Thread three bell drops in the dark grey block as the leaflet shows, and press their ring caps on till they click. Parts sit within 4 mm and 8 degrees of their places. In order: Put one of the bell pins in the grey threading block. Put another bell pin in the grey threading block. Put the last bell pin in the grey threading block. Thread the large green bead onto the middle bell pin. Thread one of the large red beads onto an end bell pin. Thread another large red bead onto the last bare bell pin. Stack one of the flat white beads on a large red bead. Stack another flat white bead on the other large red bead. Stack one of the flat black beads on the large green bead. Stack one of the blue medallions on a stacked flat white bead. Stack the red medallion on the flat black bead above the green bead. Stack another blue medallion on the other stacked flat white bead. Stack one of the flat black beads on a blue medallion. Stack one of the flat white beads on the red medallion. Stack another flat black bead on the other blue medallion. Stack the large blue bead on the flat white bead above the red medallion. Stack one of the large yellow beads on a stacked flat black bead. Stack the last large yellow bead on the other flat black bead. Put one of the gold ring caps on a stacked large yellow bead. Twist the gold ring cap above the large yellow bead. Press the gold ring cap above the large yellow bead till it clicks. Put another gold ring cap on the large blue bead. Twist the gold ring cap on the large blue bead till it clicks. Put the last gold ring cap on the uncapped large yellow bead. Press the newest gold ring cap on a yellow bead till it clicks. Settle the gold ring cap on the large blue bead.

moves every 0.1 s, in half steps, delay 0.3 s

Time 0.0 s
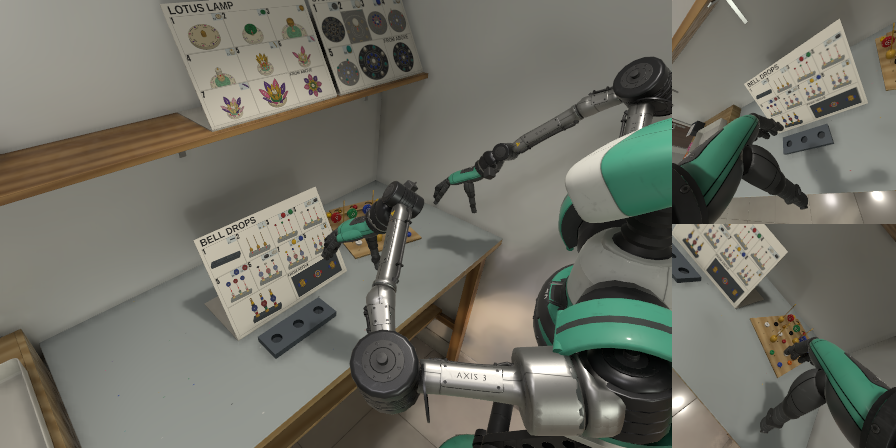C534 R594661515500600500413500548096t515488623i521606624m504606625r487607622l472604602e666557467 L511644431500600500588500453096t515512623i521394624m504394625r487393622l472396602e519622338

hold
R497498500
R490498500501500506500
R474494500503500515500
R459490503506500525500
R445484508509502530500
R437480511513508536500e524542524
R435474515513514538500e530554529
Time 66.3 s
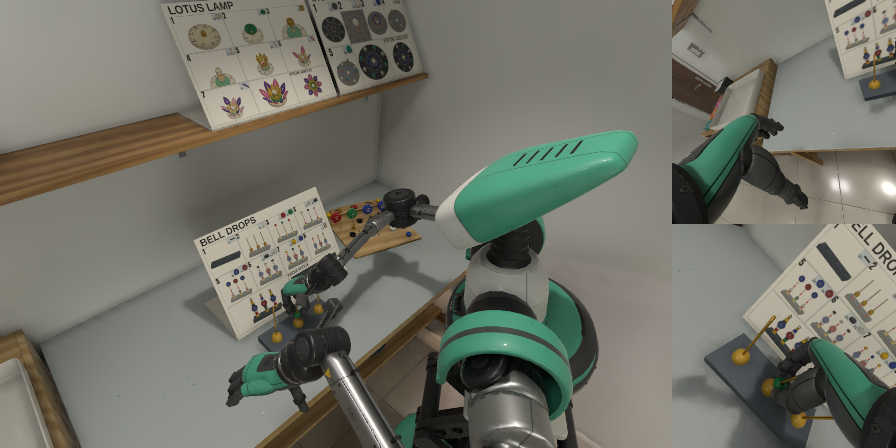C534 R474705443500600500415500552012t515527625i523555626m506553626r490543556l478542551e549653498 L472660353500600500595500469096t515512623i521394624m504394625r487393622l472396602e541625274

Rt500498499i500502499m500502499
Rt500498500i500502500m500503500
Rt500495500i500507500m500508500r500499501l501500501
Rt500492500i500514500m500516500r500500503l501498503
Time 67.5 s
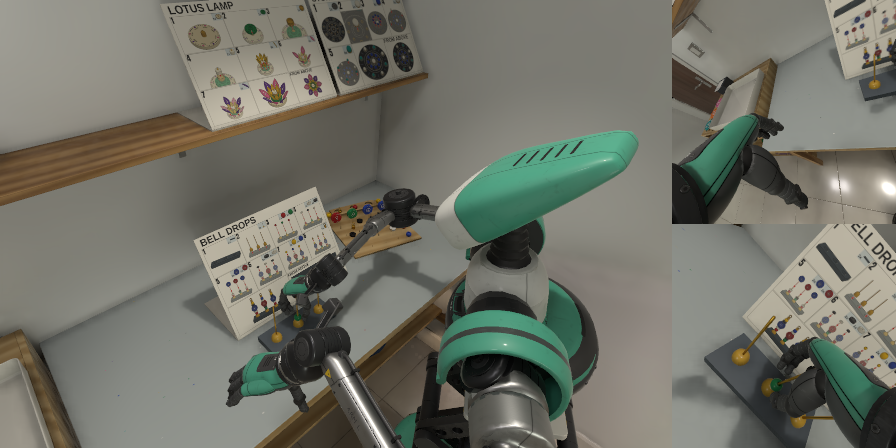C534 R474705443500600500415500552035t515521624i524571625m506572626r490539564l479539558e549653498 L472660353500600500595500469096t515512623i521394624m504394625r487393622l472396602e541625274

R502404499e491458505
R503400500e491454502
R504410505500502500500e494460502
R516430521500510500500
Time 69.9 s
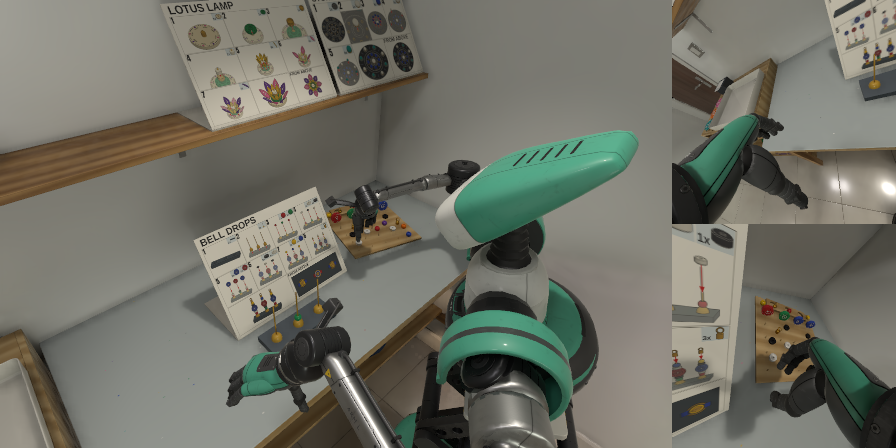C534 R521690517500600500511500599034t515522624i524571625m506572626r490540566l479539559e598640521 L472660353500600500595500469096t515512623i521394624m504394625r487393622l472396602e541625274

R544518592502538499500
R544520592502538499500
R544524592500538500500
R540530585500534500500
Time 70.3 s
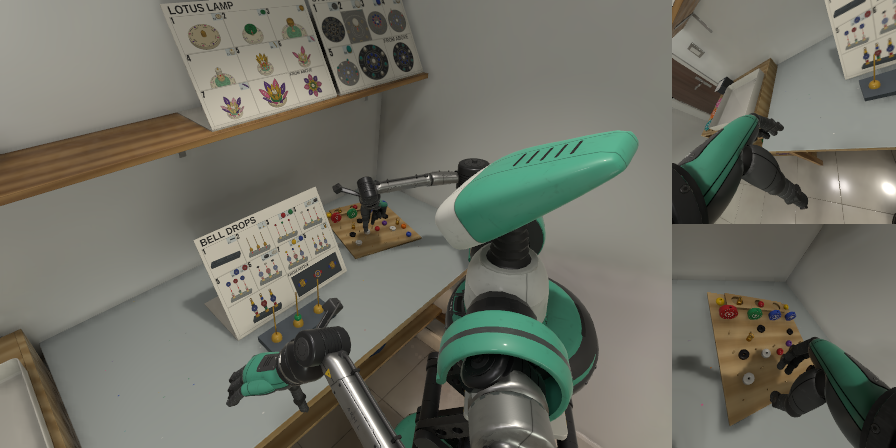C534 R531694536500600500538501592034t515522624i524571625m506572626r490540566l479539559e606639521 L472660353500600500595500469096t515512623i521394624m504394625r487393622l472396602e541625274

R534536572501528502500
R521536545503518500500
R509530519503508500500
R501518504
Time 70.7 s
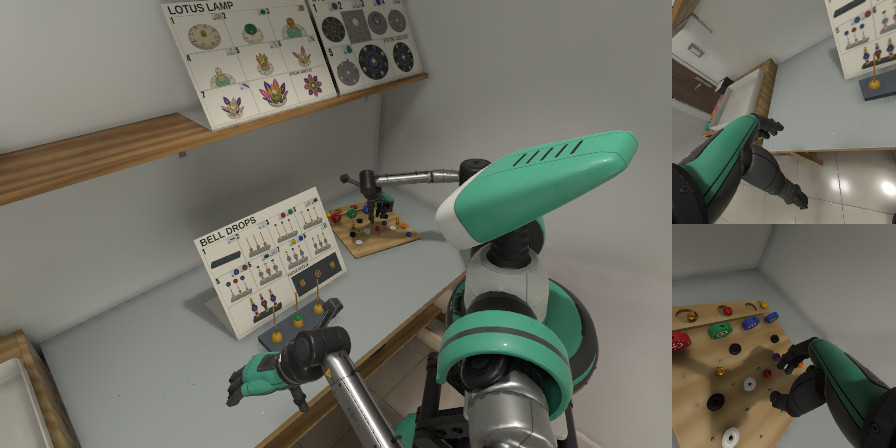C534 R539700555500600499561501580034t515522624i524571625m506572626r490540566l479539559e607639521 L472660353500600500595500469096t515512623i521394624m504394625r487393622l472396602e541625274

R501506502500500500500
hold
hold
hold
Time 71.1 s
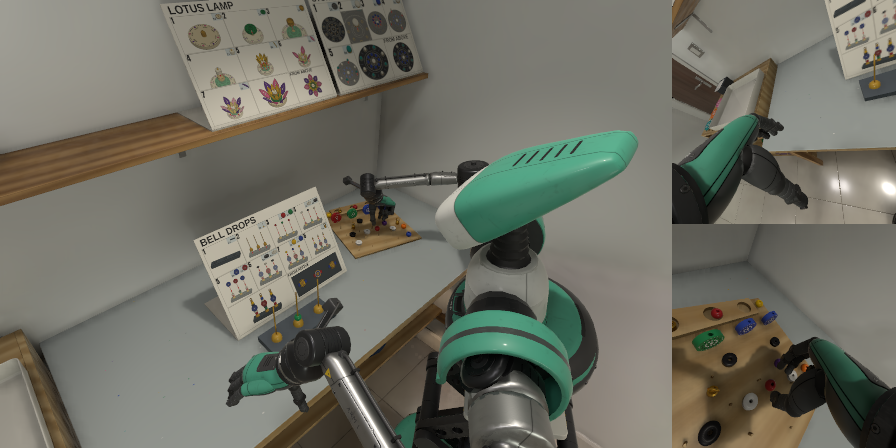C534 R541705559500600500565500576034t515522624i524571625m506572626r490540566l479539559e606641521 L472660353500600500595500469096t515512623i521394624m504394625r487393622l472396602e541625274

hold
R499510498t500502500i500498500m500498500
R499522498t500504499m500498499
R500530500t500502500m500498500
R498532501t500503500i500498500m500498500
R499530498t500499501i500499500m501500500
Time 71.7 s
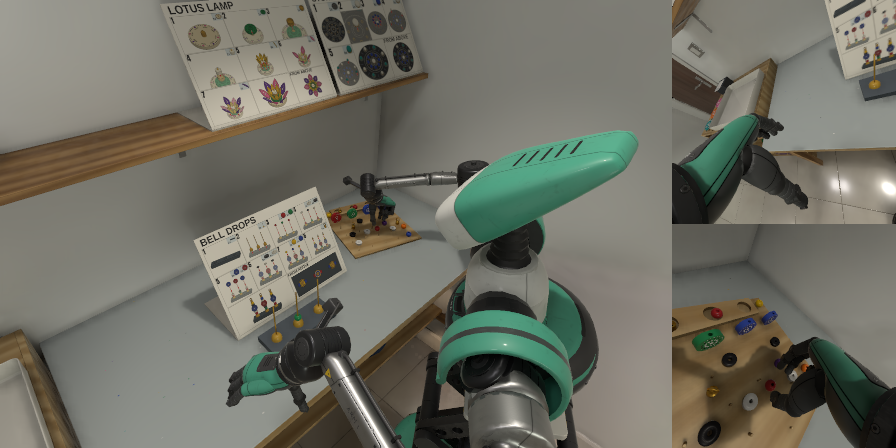C534 R541706559500600500565500576033t515523624i524571625m506571626r490540566l479539559e606641521 L472660353500600500595500469096t515512623i521394624m504394625r487393622l472396602e541625274

R499522498i500501500
R500512500t500499500i500501500
hold
hold
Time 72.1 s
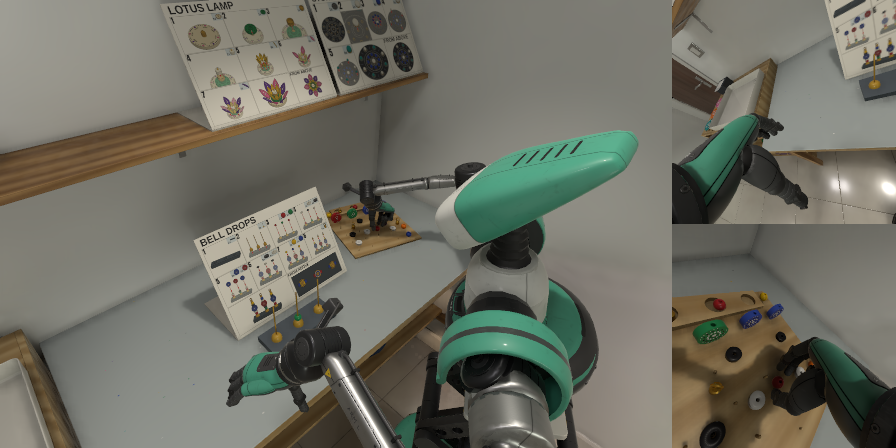C534 R541712559500600500565500576028t515526624i524568625m506569625r490540566l479539559e605643521 L472660353500600500595500469096t515512623i521394624m504394625r487393622l472396602e541625274

hold
Rt500505500i500495500m500495500
hold
Ri500495500
Rt500504500i500494500m500495500
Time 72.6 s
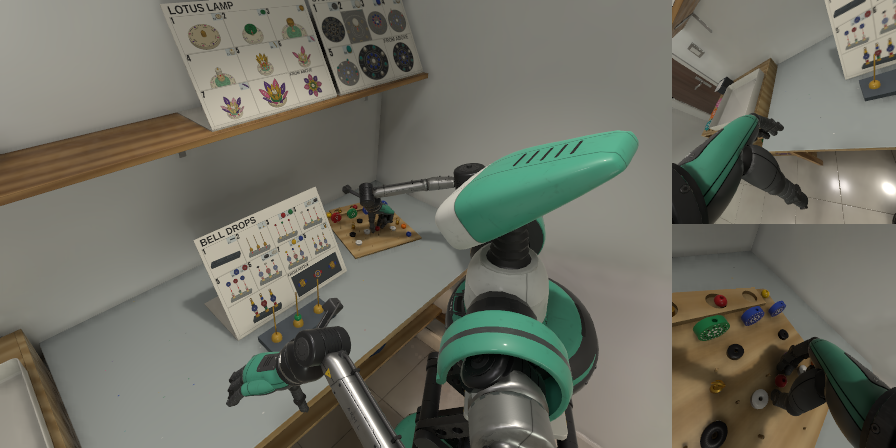C534 R541714559500600500565500576030t515525624i524569625m507570625r490540566l479539559e604643521 L472660353500600500595500469096t515512623i521394624m504394625r487393622l472396602e541625274

Rt500504500i500495500m500495500
Ri500494500m500495500
Rt500499500i500494500m499500500
Rt500501500i500498500m499499500
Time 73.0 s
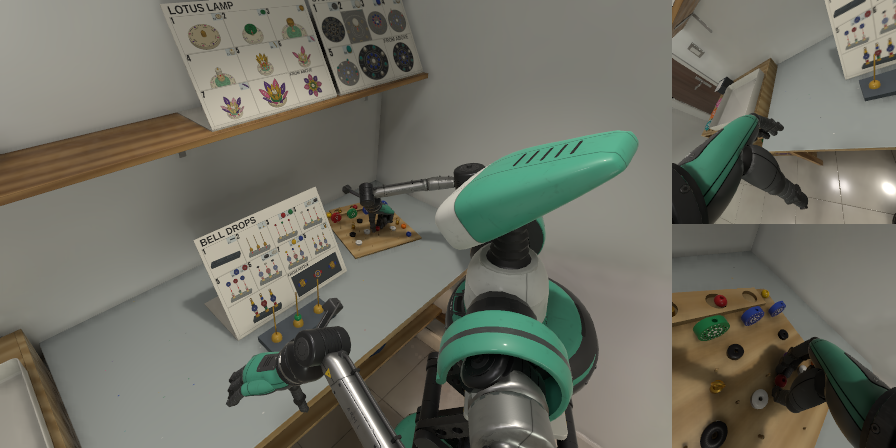C534 R541714559500600500565500576019t515530624i524563626m507564625r490540566l479539559e604643521 L472660353500600500595500469096t515512623i521394624m504394625r487393622l472396602e541625274

Rt500507498i499498499m500497499
Rt501512497i499497498m500495498r500500497l500500498
Rt501509498i499498499m500497499l501500497
Ri499497499m500496498r500500497
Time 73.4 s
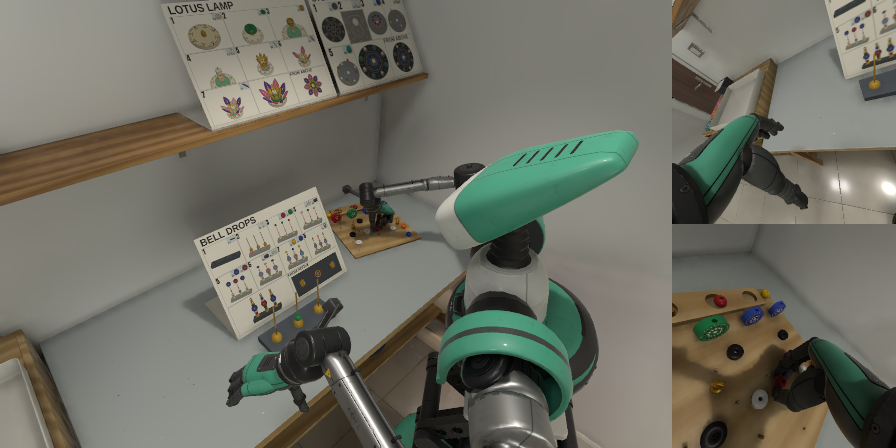C534 R541714559500600500565500576015t515529625i524558626m506562626r490540566l479539559e604643521 L472660353500600500595500469096t515512623i521394624m504394625r487393622l472396602e541625274

Rt501508498r500500497l501501497
hold
Rt501509498r500500497l500500498
R499490498i500496498r500500497l500500498
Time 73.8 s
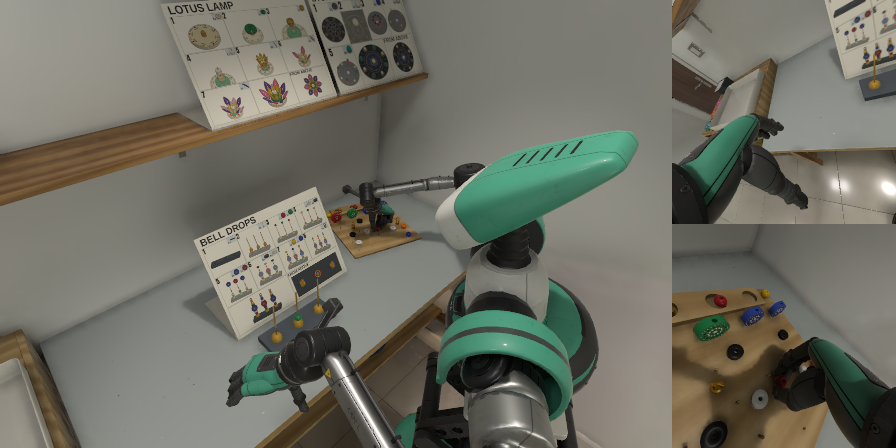C534 R541714559500600500565500576013t515532624i524559626m506561625r490540563l479539557e604643521 L472660353500600500595500469096t515512623i521394624m504394625r487393622l472396602e541625274

R499474496t500509497m499495498l500500498
R493460480500494500500r500501497l500501498
R480454453500484500500t500510497i499496499l500501498
R466454428500474500500
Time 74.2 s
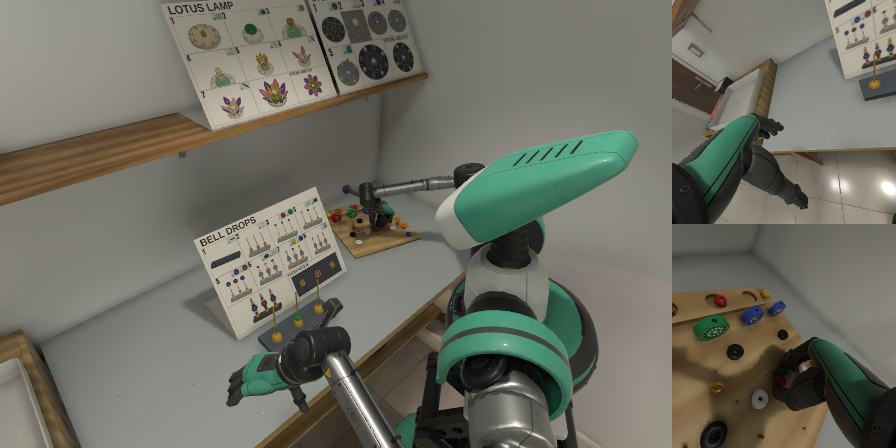C534 R541713559500600500565500576013t515532625i524559625m507561625r491540560l479540554e604643521 L472660353500600500595500469096t515512623i521394624m504394625r487393622l472396602e541625274

R458460412500468500500t501511497r499501499l500501499e496492501
R454468405500466500500i499495499m500494498e486494502
R452472403500466500500r499502499
R454472402499466498500t501511497
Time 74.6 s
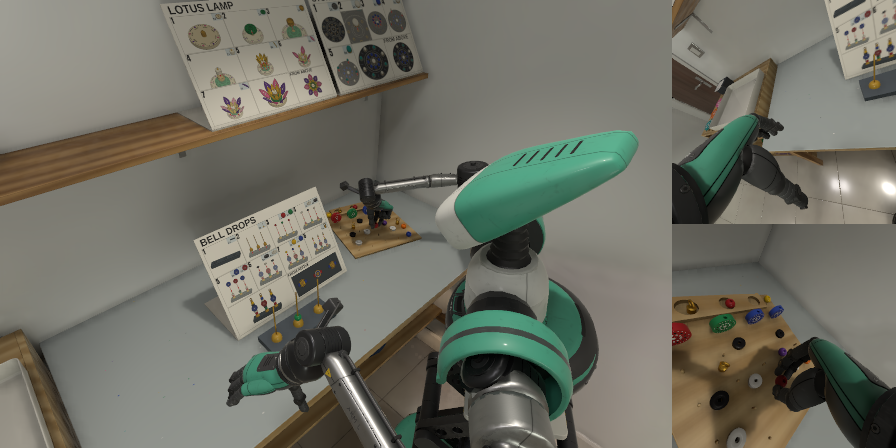C534 R537704551500600500557500582013t515532624i524559625m506561625r491541557l479541552e606641521 L472660353500600500595500469096t515512623i521394624m504394625r487393622l472396602e541625274

R452472403499466498500i499495498
R448472404500464500500
R447472406500464500500
R445470407500466500500e441506496
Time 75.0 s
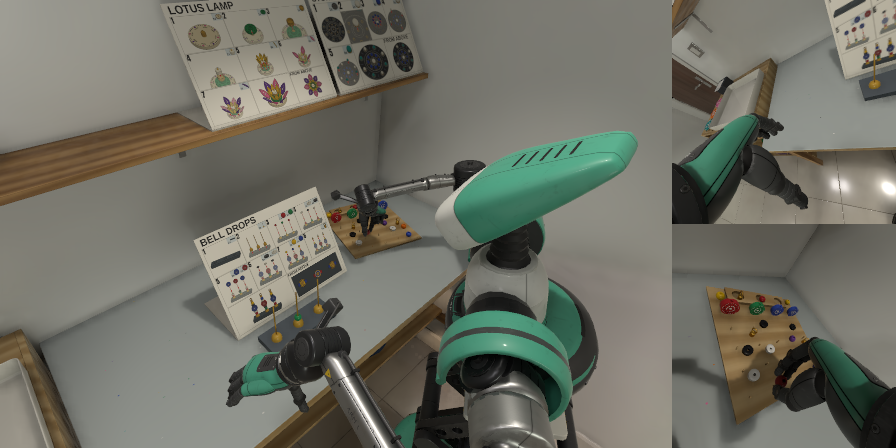C534 R527698530500600501535500594012t515532624i524558626m506561625r490543556l478541551e602641521 L472660353500600500595500469096t515512623i521394624m504394625r487393622l472396602e541625274

R444472408499466498500e435504493
R444472408499466498500e431504488
R444470408498466501500
R441472408498464501500e428494481
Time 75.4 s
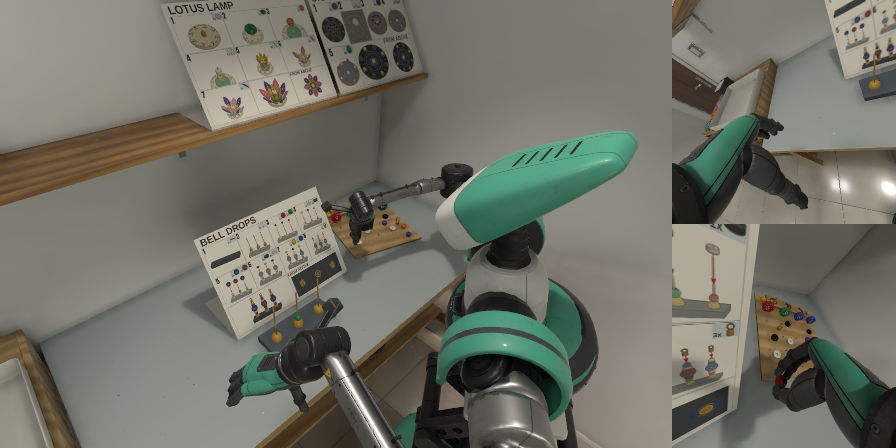C534 R517692510500600501510499599012t515532624i524558625m506561625r490543556l478541551e592643521 L472660353500600500595500469096t515512623i521394624m504394625r487393622l472396602e541625274

R439472410500464500500e425472478
R439470410500464500500e428452475
R439470410498464501500e431442470
R441472411498464501500e436448466
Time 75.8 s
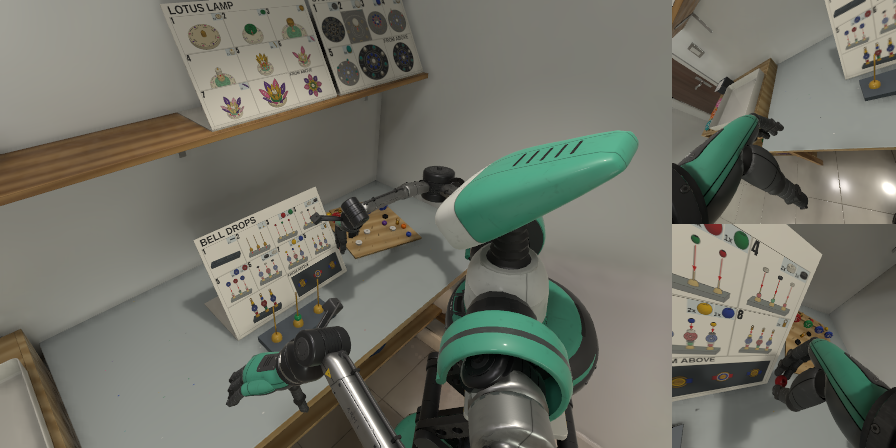C534 R505686491500600500485500599012t515532624i524558625m506561625r490543556l478541551e577643517 L472660353500600500595500469096t515512623i521394624m504394625r487393622l472396602e541625274

R439470412500464500500e437462462
R439470412500464500500
R439470412500464500500
R439470412498464501500
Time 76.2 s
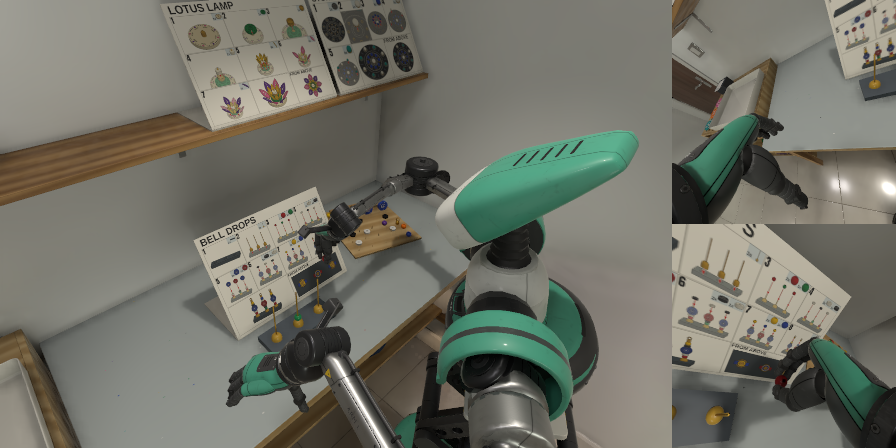C534 R492680472500600500460500591012t515532624i524558625m506561625r490543556l478541551e561633511 L472660353500600500595500469096t515512623i521394624m504394625r487393622l472396602e541625274

R439470412498464501500
R439474412498464501500e450482443
R436478412500464503500
R442488418500468503500
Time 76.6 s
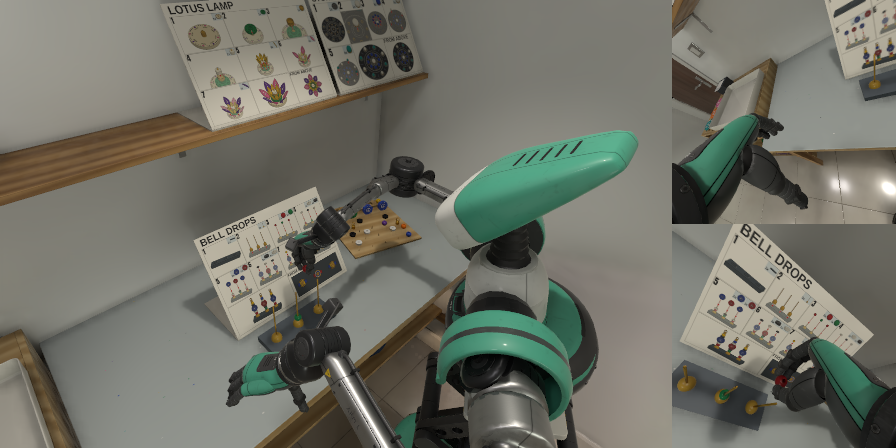C534 R479674454501600501437500578012t515532624i524558625m506561625r490543556l478541551e549629501 L472660353500600500595500469096t515512623i521394624m504394625r487393622l472396602e541625274

R451506429498474501500
R464520449498480501500
R480528475
R493524492498496501500
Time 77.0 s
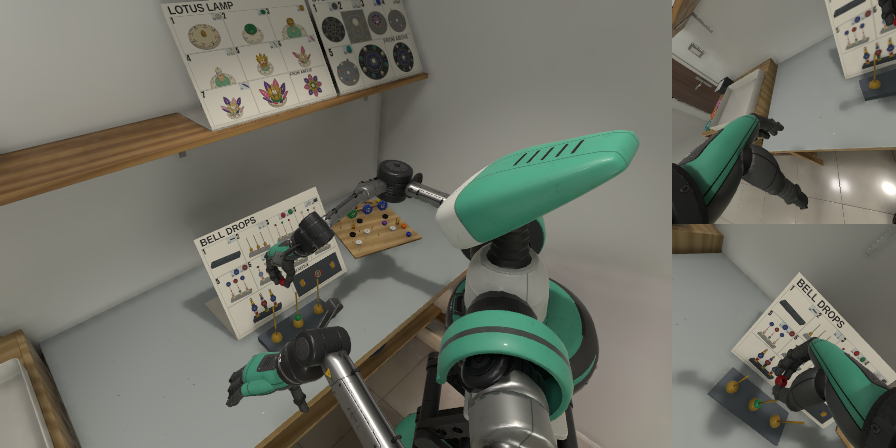C534 R467670435501600501420500560012t515532624i524558625m506561625r490543556l478541551e539626488 L472660353500600500595500469096t515512623i521394624m504394625r487393622l472396602e541625274

hold
hold
hold
hold
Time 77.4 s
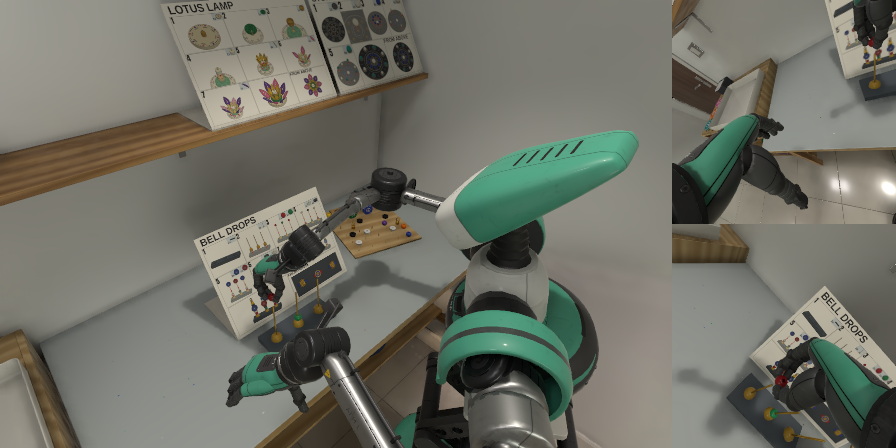C534 R461674428501600500415500552012t515532624i524558625m506561625r490543556l478541551e535629483 L472660353500600500595500469096t515512623i521394624m504394625r487393622l472396602e541625274

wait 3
R500502500
R500508500
R500512500
R500512500
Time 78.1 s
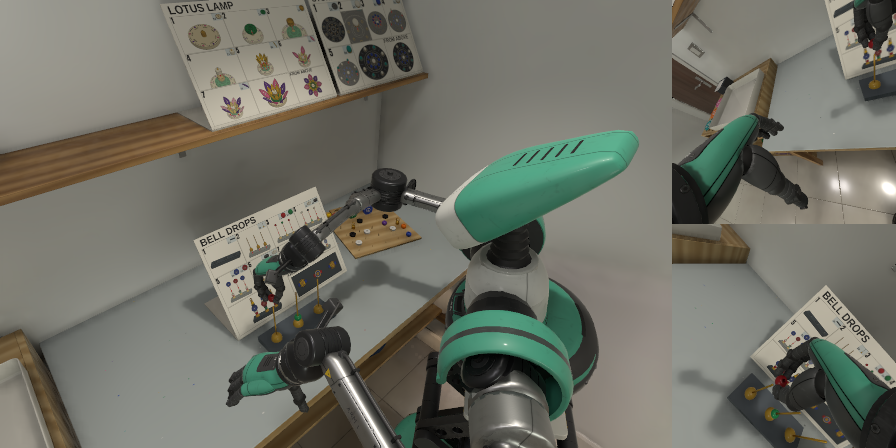C534 R462675428500600500414500552012t515532624i524558625m506561625r490543556l478541551e536629484 L472660353500600500595500469096t515512623i521394624m504394625r487393622l472396602e541625274

R500510500
R501510502
R501510502e501498504
R500512503
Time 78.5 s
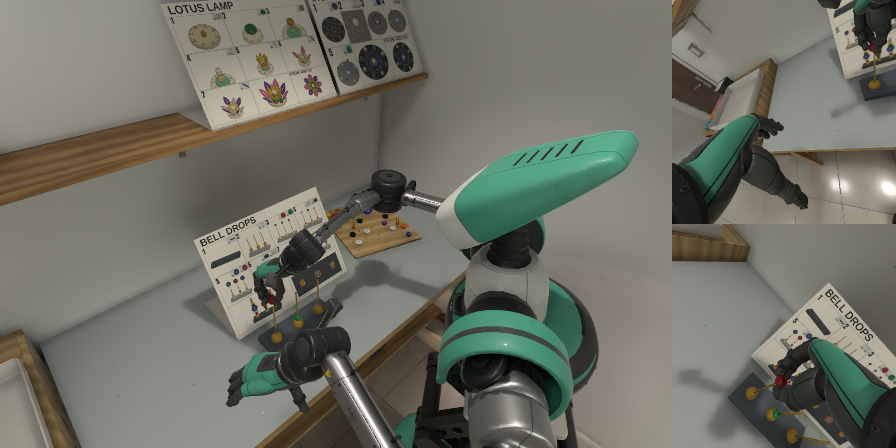C534 R461677428500600500414500552012t515532624i524558625m506561625r490543556l478541551e535630484 L472660353500600500595500469096t515512623i521394624m504394625r487393622l472396602e541625274

R498510504
R500508506
R500510506
R500510503
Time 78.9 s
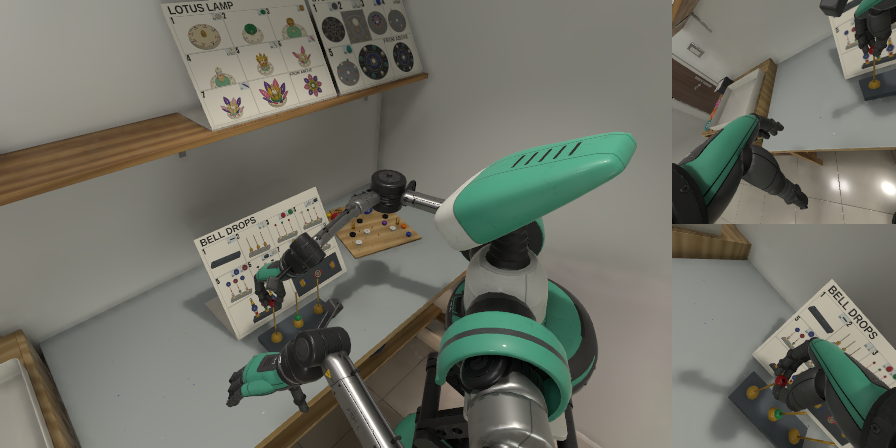C534 R461680428500600500414500552012t515532624i524558625m506561625r490543556l478541551e535631484 L472660353500600500595500469096t515512623i521394624m504394625r487393622l472396602e541625274

R500510500
hold
hold
hold
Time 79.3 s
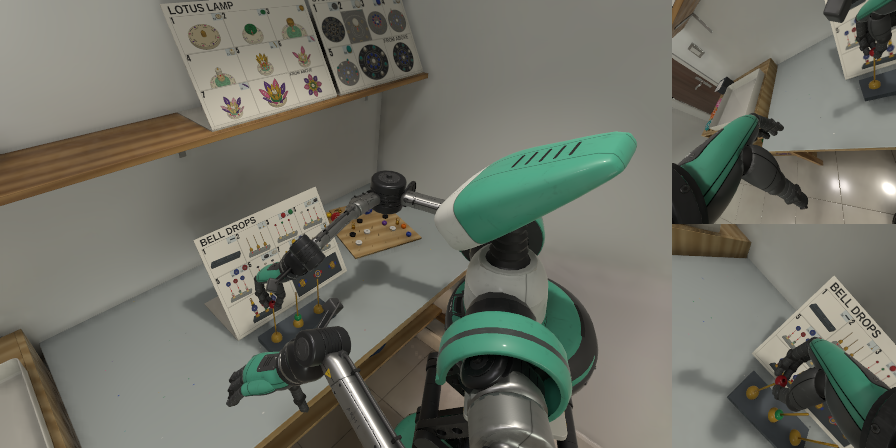C534 R461682429500600500415500552012t515532624i524558625m506561625r490543556l478541551e536632484 L472660353500600500595500469096t515512623i521394624m504394625r487393622l472396602e541625274

R500518500
R500536500
R500556500
R500564500
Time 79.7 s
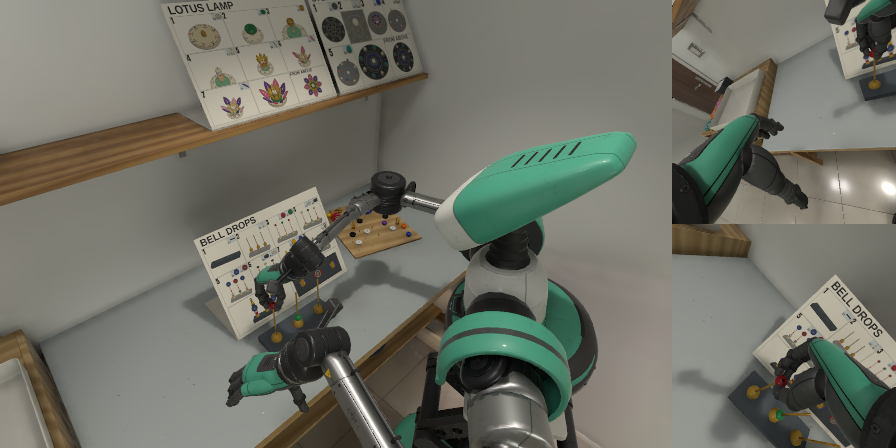C534 R461683429500600500415500552012t515532624i524558625m506561625r490543556l478541551e536632484 L472660353500600500595500469096t515512623i521394624m504394625r487393622l472396602e541625274

R500570500e499526496
R500564500501500502500e500522494
R502548499e499518496
R502534499
